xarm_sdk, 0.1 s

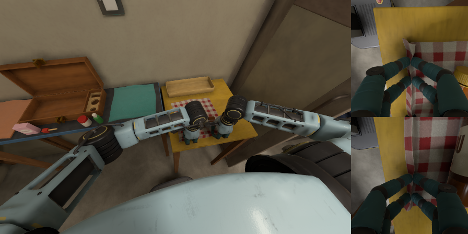R 304 -299 16, 0 0 -100, 99 -13 0, 0, tips 18 -2 131, 19 12 132, -19 10 132, -19 -5 132. L 323 -151 15, 1 0 -100, 99 -12 1, 0, tips 18 9 131, 19 -6 131, -19 -3 131, -19 12 130. Base. Camera 118 -21 568, 52 -15 -84, -28 -96 0
right.set_servo_cartesian([303.8, -299.3, 15.9, 179.8, -0.3, 82.7])
right.set_gripper_position(0)
right.move_thumb(18.4, -2.5, 131.2)
right.move_index(18.6, 11.7, 132.0)
right.move_middle(-18.6, 10.0, 131.5)
right.move_ring(-18.6, -4.6, 131.8)
left.set_servo_cartesian([322.6, -151.2, 15.0, 179.5, -0.3, 83.0])
left.set_gripper_position(0)
left.move_thumb(18.3, 8.6, 130.9)
left.move_index(18.6, -5.7, 131.0)
left.move_middle(-18.6, -3.1, 130.9)
left.move_ring(-18.6, 11.8, 130.4)
base.move(0.0, 0.0, 0.0)

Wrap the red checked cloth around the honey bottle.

right.set_servo_cartesian([304.1, -300.1, 12.7, 180.1, -0.4, 82.7])
right.set_gripper_position(4)
right.move_thumb(18.5, 19.6, 117.2)
right.move_index(18.6, -22.8, 110.2)
right.move_middle(-18.6, -22.3, 110.8)
right.move_ring(-18.6, 26.9, 109.2)
left.set_servo_cartesian([323.7, -151.1, 13.0, 179.7, -0.3, 83.0])
left.set_gripper_position(2)
left.move_thumb(18.3, -12.8, 119.3)
left.move_index(18.6, 24.7, 110.5)
left.move_middle(-18.6, 25.8, 110.2)
left.move_ring(-18.6, -18.4, 112.7)
base.move(0.0, -0.1, 0.0)
